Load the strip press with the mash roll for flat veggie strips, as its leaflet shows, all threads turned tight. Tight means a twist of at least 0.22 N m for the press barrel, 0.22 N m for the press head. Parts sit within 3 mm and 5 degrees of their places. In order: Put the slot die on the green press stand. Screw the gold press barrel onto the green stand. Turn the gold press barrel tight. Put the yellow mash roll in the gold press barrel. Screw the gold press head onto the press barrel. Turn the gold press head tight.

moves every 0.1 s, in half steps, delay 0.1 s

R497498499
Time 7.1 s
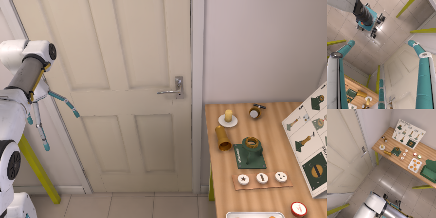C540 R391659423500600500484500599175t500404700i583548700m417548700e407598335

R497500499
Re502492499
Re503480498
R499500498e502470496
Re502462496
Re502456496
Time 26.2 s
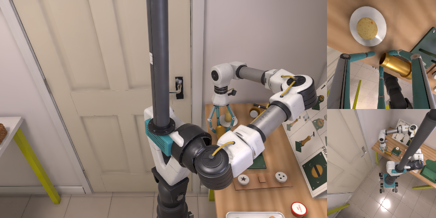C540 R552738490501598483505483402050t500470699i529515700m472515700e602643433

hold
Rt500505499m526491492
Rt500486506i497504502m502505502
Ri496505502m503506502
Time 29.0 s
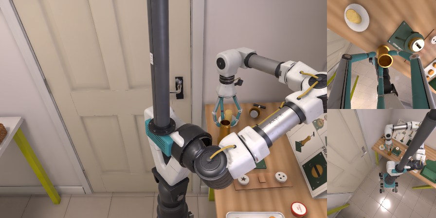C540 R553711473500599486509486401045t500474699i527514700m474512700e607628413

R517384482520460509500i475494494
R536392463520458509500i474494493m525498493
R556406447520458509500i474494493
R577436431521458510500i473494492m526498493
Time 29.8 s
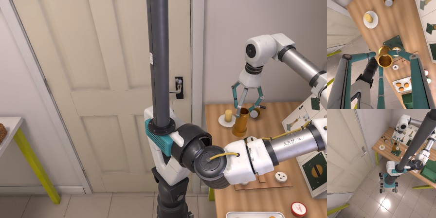C540 R568685460491599508553512416045t500474699i527514700m474513700e616632378

R542496461512472504500i469494491m529497491
R523496480507482503500
Ri468493490m530495491
Ri467493490m531494490
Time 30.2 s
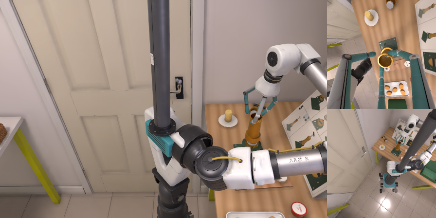C540 R576685452486598515566521428045t500474699i527514700m474516700e618639363

Rm531493490
Ri466493489m532493490
Ri465493489m532492490
Rm533492489
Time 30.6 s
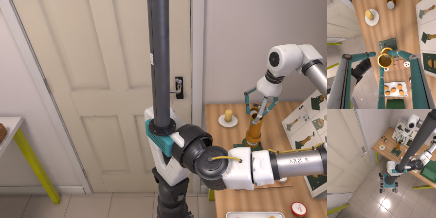C540 R577685452486598515567521429045t500474699i527514700m474516700e618640363

Ri464493488m533491489
Rm534491488
Ri463493488
Ri463493488m535491488
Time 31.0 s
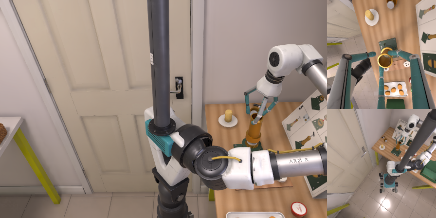C540 R577685452486598515567521428045t500474699i526514700m474515700e618640363

Ri462493487m536491488
Ri461492487
Rm537491487
R496496500i460492487m538491487
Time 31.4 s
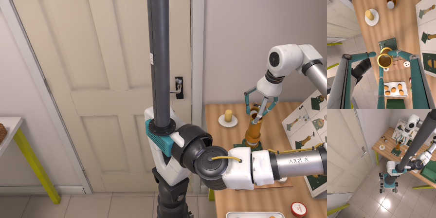C540 R577685452486598515567521428044t500474699i526514700m474514700e618640363

R496500500
R496502498500500500500i459492486m539491486
R496504498m540491486
R496504498
